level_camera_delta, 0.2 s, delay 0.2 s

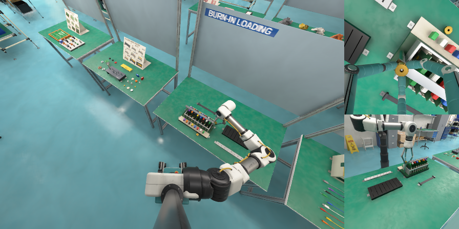R 413 1030 464, 0 100 0, -85 0 53, 19, tips 0 -15 199, 14 8 199, -13 8 199. Base. Camera 1197, 0 88 47, 100 1 0

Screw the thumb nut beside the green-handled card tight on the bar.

R500500500500621500485t500516495i480488492m520485491 B500500500
